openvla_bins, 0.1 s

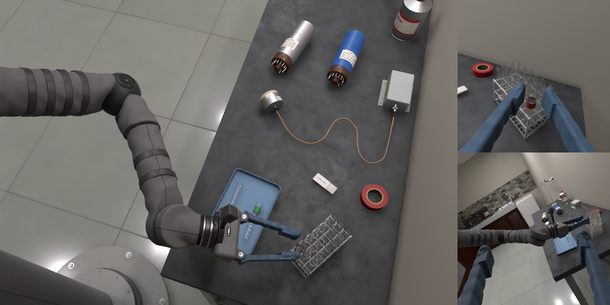R -207 376 508, 39 -80 46, 87 48 10, 124. L 130 190 816, 97 19 16, -10 89 -44, 26. Camera 939, -4 -45 -89

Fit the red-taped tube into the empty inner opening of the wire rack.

128 128 128 128 128 128 255 130 128 128 128 128 128 53
